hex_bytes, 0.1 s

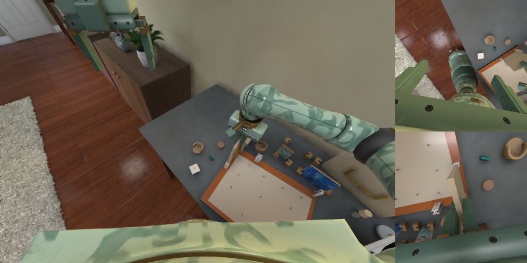R 161 457 291, 1 100 2, -80 0 61, 7. L -165 166 312, 0 100 0, 100 0 4, 110. Base. Head -2 54. Camera 637, 0 81 59, 100 0 0

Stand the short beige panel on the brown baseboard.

80180081F800800800FFF800800800800800800000800800800800800
